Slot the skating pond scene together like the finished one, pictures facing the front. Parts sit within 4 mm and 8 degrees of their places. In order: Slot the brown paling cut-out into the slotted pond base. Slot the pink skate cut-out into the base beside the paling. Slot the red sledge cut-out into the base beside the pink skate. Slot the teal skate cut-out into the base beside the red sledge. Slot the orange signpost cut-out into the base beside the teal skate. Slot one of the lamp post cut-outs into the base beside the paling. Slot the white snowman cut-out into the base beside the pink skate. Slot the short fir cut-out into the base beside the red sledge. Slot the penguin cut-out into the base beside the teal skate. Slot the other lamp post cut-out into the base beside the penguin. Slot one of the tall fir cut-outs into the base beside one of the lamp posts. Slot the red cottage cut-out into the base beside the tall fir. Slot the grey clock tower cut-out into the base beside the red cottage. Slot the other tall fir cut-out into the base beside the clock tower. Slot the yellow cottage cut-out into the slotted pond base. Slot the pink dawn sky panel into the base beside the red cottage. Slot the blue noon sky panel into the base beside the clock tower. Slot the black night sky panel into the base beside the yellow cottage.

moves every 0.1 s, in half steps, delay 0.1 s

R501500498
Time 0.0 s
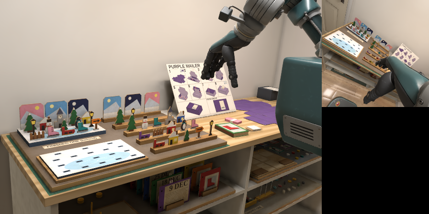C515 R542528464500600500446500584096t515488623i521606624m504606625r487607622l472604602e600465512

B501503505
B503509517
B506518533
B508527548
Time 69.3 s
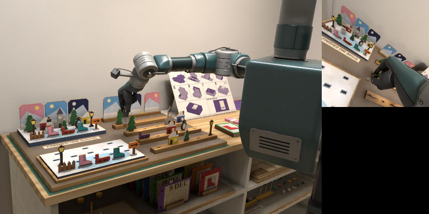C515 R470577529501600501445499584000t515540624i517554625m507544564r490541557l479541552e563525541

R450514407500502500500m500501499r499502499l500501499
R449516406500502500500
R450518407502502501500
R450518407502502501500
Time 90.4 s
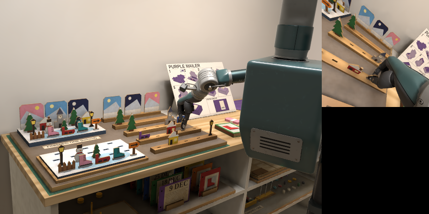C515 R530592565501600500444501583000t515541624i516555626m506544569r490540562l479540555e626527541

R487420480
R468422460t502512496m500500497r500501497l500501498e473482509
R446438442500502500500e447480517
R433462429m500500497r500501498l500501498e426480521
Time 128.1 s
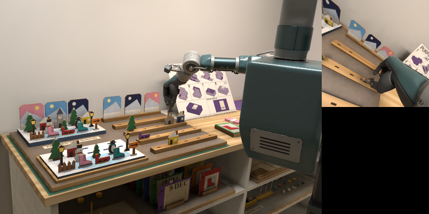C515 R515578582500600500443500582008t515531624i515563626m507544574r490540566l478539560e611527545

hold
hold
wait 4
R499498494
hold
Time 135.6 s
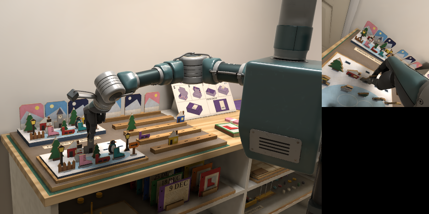C515 R448586495495600508450491586000t516539624i517552626m507545562r490543556l478542551e530530518

R500504497t501507498i501493498
R500502497t500501500i500499500
Rt500499500i500501500
R501500498t501498500
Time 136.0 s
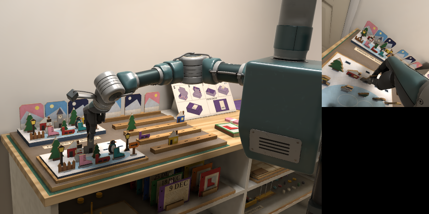C515 R448586495496600508450491586000t515538624i517554626m507545562r490543556l478542551e530530518

R501498498t501498500i500502500
R501492498t500498499i499505500
R501480498t500493499i498513499m500499503r500499502l500499502
R502464501t500492500i498516499m500498507r500497504
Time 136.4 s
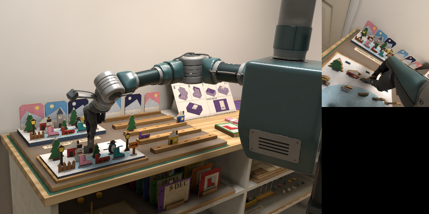C515 R448585495496600508450491586000t515535624i517553626m507545562r490543556l478542551e530530518

R511444516t500495500i499510498m500499508r500498506l501498505
R522432537t500500501i500502500r500499505l500499504
R534440564497498498500t500502500m499500505r500500504l500500503
R543460583495494496500t500502500r500499503l500500502
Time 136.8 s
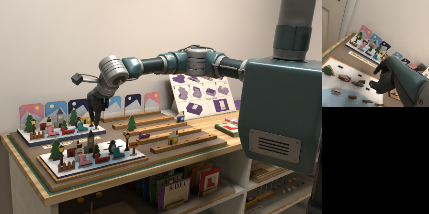C515 R451573501496600507450491586011t515529624i515565625m507544570r490540563l478540556e534524522

R547480594495494496500r500500502
R547494594495494496500m500500501r500500502l501500501
R547504594497494498500l501500501
R548512592497494498500
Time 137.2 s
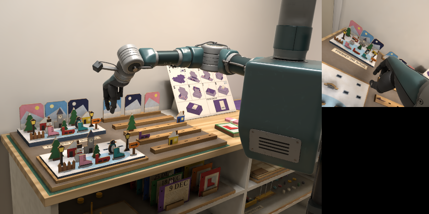C515 R461570522498600503446496584008t515530624i516563626m506543573r490540565l478540558e549521534

R548520592497496498500l500499501
R546524591497496498500
R543526586
R539526575
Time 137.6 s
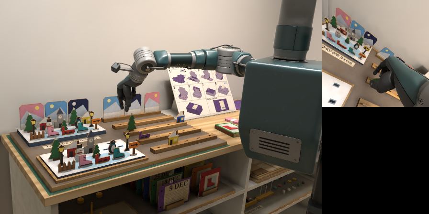C515 R471575542500600500443500582008t515530624i516563626m506543574r490540566l478539559e565523542

R528522552l501500501
R517516531
R509506512
hold
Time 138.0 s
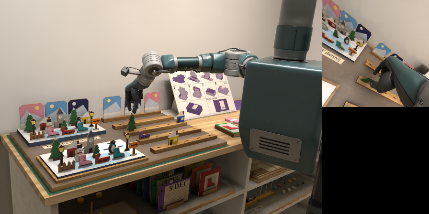C515 R476579553500600500443500582008t515530624i516563626m506543574r490540566l479539560e574526545

hold
R500500497
hold
hold
hold
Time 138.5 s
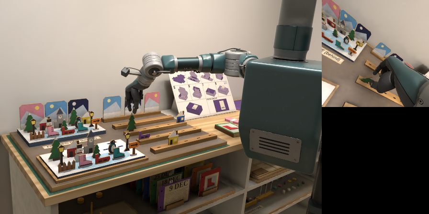C515 R476579553500600500443500582008t515530624i516563626m506543574r490540566l479539560e574526545

R500514497
R500528497501500498500t500502500i500497500
R501532498t500505500i500495500
R500526497i500495500
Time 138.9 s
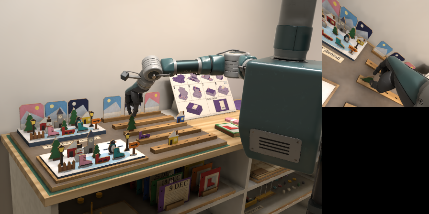C515 R476583553501600501443500582006t515531624i516562626m506543574r490540566l479539560e574527544

R500516497t500504500i501494500
R501508496t500504500i501494500
R502504497t500504500i501494500m500500501
R501502498t499504500i500495499
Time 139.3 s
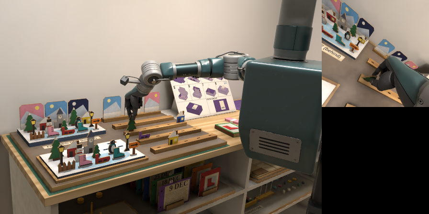C515 R476587553501600501443500582000t515537624i516555626m506543574r490540566l479539560e573529544

R501502498t500501500i500498499
Rt501505498i501494498m500500499r500500499l500500499
Rt501509496i501491496m500500497r500500497l500500497
R500494497t501512496i502488496
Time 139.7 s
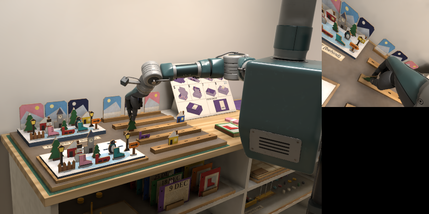C515 R476587553501600501443500582000t515538624i516553626m506543574r490540566l479539559e573529544

R500482497i502489496m500500497r500500497l501500497
R499466494m500500497r500500497l501501498
R498458483m500500497l501501498
R490456467m500500497r500500497l500500498
